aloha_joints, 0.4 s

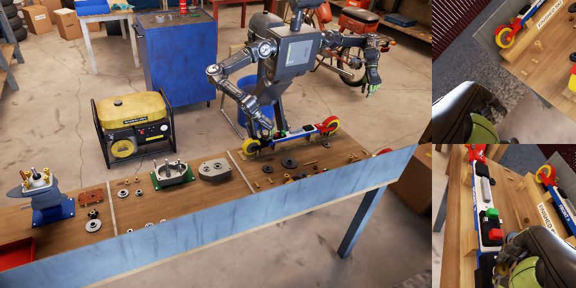R joints 18 75 -27 100 100 -57 -48, 417 -361 105, 0 0 -100, 57 82 0, 14, tips 16 33 124, 22 62 125, 4 62 125, -13 57 122, -28 59 109. L joints 44 82 -41 132 68 -65 35, 402 287 224, 0 -1 -100, -96 27 0, 23, tips 15 -21 125, 15 -73 126, 6 -43 74, -10 -40 66, -21 -39 59. Torso joints 440. Base. Camera 1495 -1087 1089, -71 29 -64, 37 93 1
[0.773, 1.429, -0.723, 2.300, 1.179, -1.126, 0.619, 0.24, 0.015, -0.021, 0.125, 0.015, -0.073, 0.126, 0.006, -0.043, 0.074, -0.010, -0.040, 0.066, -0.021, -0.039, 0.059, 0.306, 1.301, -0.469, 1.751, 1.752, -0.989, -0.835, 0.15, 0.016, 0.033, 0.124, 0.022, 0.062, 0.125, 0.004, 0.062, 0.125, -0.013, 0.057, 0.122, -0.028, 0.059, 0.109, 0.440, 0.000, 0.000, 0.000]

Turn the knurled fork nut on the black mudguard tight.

[0.774, 1.428, -0.723, 2.300, 1.178, -1.128, 0.619, 0.23, 0.015, -0.021, 0.125, 0.015, -0.073, 0.126, 0.006, -0.043, 0.074, -0.010, -0.040, 0.066, -0.021, -0.039, 0.059, 0.194, 1.436, -0.502, 1.960, 1.345, -0.702, -0.028, 0.00, 0.017, 0.050, 0.119, 0.021, 0.052, 0.122, 0.004, 0.055, 0.123, -0.013, 0.056, 0.122, -0.027, 0.059, 0.109, 0.440, 0.000, 0.000, 0.000]
